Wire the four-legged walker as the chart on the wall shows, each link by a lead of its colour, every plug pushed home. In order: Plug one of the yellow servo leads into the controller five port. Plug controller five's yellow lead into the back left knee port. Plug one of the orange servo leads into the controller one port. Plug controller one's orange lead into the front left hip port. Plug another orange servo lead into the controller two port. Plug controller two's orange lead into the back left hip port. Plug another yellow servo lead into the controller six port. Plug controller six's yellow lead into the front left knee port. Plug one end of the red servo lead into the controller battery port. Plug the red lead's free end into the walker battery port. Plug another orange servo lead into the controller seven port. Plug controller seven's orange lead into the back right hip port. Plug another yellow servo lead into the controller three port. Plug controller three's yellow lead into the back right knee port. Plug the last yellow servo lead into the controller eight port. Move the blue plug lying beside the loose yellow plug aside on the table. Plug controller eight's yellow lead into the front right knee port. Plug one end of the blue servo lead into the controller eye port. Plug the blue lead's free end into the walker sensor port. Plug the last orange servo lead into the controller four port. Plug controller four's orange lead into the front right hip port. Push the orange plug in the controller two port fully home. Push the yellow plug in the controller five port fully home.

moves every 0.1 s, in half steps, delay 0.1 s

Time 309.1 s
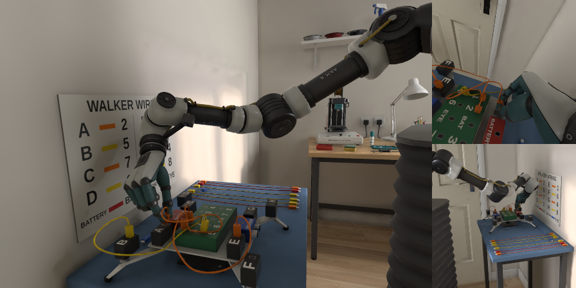C510 R469559374533593481458496409000t517536624i516556625m506545564r490543557l478542552e539514425

R494498503t500511497i501490497m500500499r500500499
Rt500512496i502488496l501500499
Rt500513496i502486495
Rt500514495i503485494m500500499
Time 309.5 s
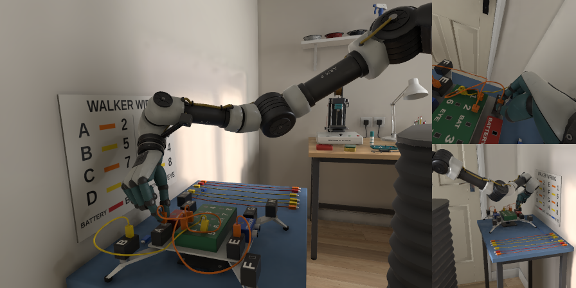C510 R467559374532593481458496409000t517537624i516556626m506545564r490542556l478542551e538513424

Rt500515495i503484494
Rr499501499
Rt501524490i504476489m500500501r500501500
Rt503532484i506468482
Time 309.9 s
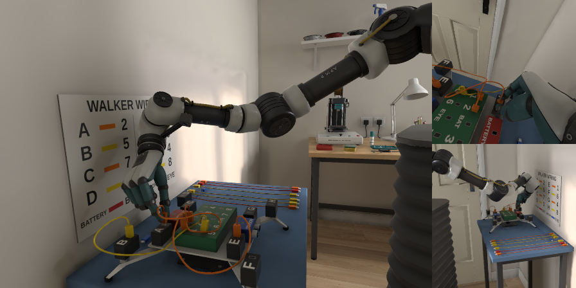C510 R467559374532593481458496409000t517537624i517555626m506545563r490543556l478542551e538513424

R502500502498500502500t503533483i507467481m500499500
R503500504494498503500m500500499
R501502504492496503500
R503504504t502532484
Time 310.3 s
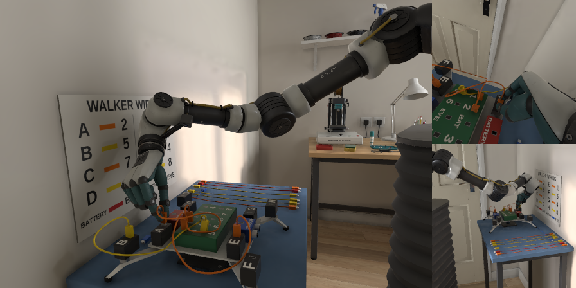C510 R467559374531592478460492409000t517538624i516555625m507545563r490543556l478542551e538513424

R502504502
R502506502500498500500
R502508502
hold
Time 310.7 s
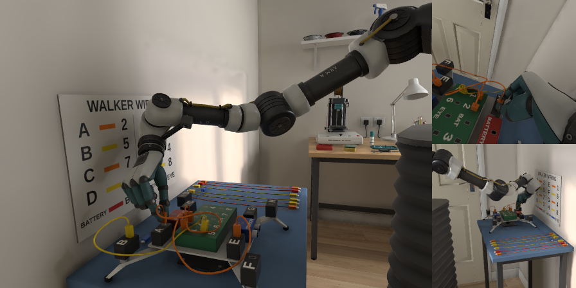C510 R467559375532592477461491408000t517538624i516555625m506545563r490543556l479542551e537512424

hold
R502508502
hold
hold
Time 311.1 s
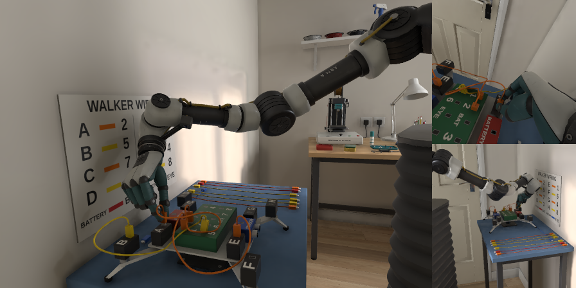C510 R467559375532592477461491408000t517538624i516555625m506545563r490543556l478542551e537512423

R504508501502510500500
R504508501502518500500
R504510501
R504512501
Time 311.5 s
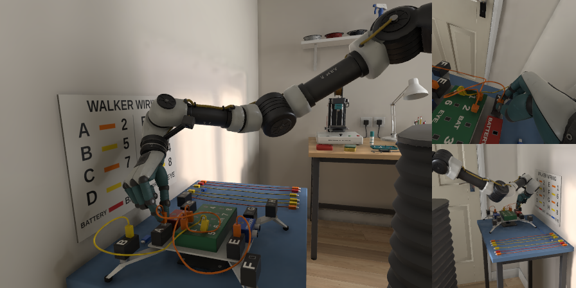C510 R467559375530592475455491411000t517538624i516555625m506545563r490543556l479542551e539513427

R504514501
hold
hold
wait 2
Rt500532484i507466480
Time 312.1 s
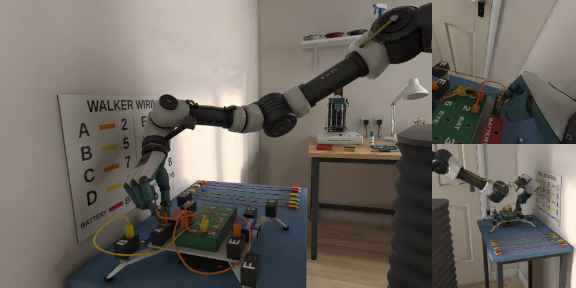C510 R468559375530592475454491412000t517538624i516555625m506545563r490543556l479542551e539514428

R502514502
R502516502
R502518502502498500500
hold
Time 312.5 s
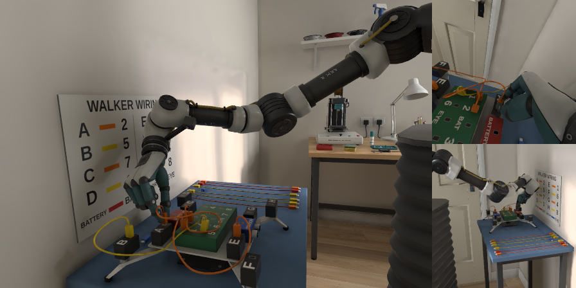C510 R467559375530592475454491412000t517538624i517555626m506545563r490543556l479542551e539514428

Rt502532484i506467481
hold
hold
R504500499
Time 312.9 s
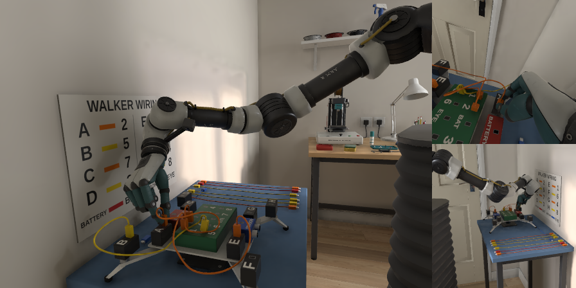C510 R467561375530592475455491411000t517538624i517555626m506545563r490543556l479542551e539514427

R504494497t501524489i504475487m500500502r499499501l500499501
R504494497t499507497i501492496m500499504r500498506l501498506
R504492497t498495500i499505499m500497508r500499506l501498505
R504482499t498494501i498507500m500499508r500499504l500499503
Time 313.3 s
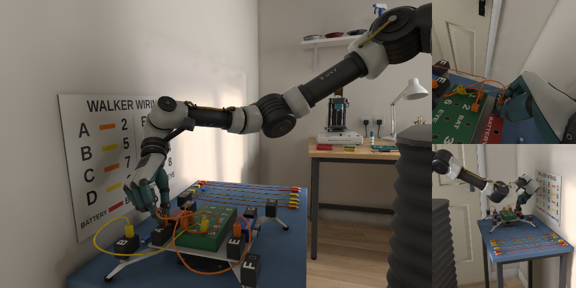C510 R467560375530592476455492411000t517537624i517556625m507545565r490542558l479540553e539514427

R504468501503498504500t498494501i498507501m500500506r500500502l500500502
R506450499510494508500i499504501r500500502l500500502
R507438495517488515500t500499500i500501500m500500502r500500502
R508434488524484518500t500501500i500499500r500500502l500500502
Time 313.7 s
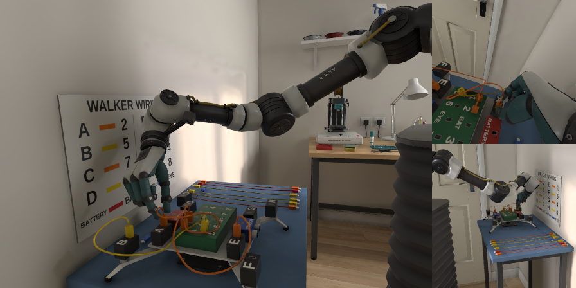C510 R467555375528594479457493410007t515531625i515563626m507543573r490541563l479539557e539513429

R507436484526484520500
R507434481521492525500r500499501
R507432481512502530500r500499501
R508432488502510532500
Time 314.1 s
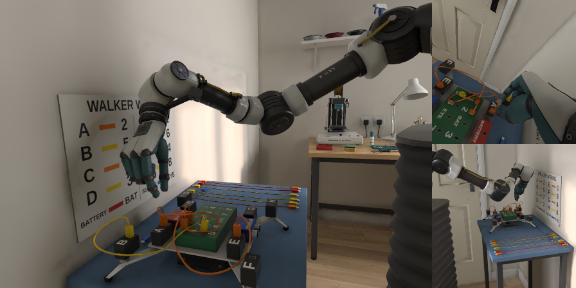C510 R468543372516599496465502406006t515531625i515562626m507543574r490541565l478539559e538512428

R508434497495512529500
R506452511494508521500
R504472522496504511500
R504488520
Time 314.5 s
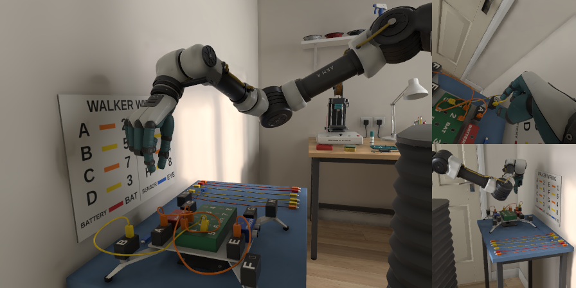C510 R468531372495600496459494409006t515532625i515562626m507543574r490540566l478539559e541507440

hold
R502498500500500500500
hold
hold
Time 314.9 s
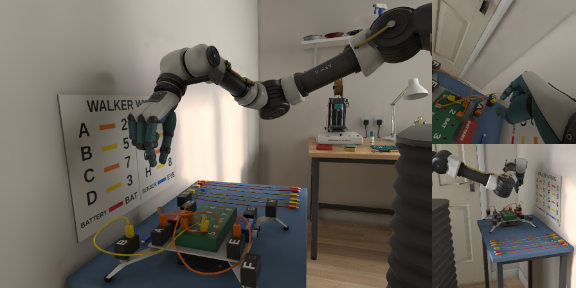C510 R468530374494600495459493409006t515532625i515562626m507543574r490540566l478539559e541503445

hold
hold
B495499499
B488496496
B478493493
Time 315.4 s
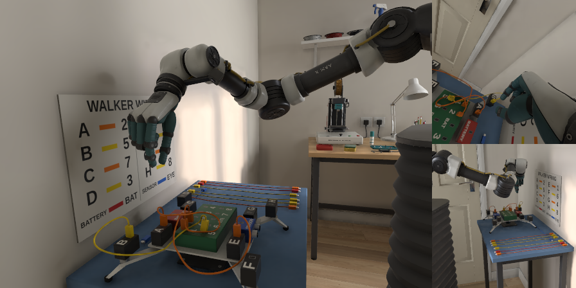C510 R468530375494600495459493409006t515532625i515562626m507543574r490540566l478539559e542503446

B470490490
B462488489
B455486487
B450485485
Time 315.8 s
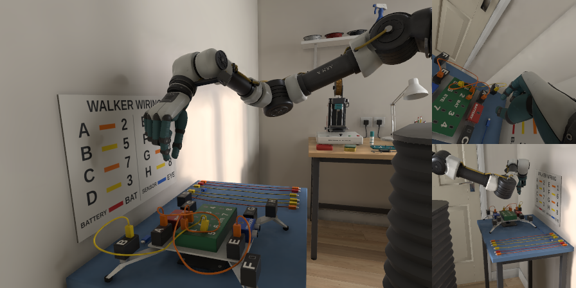C510 R475530393494600495456493410006t515532625i515562626m507543574r490540566l478539559e552502465

B447484483
B446484483
B445484483
B447484484
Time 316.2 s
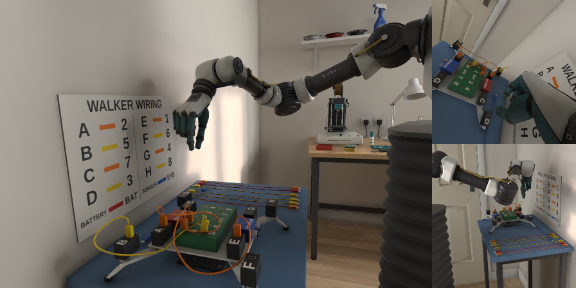C510 R485530417494600495452493412006t515532625i515562626m507543574r490540566l478539559e564503483

B450485485
B455486486
B462489488
B469491490
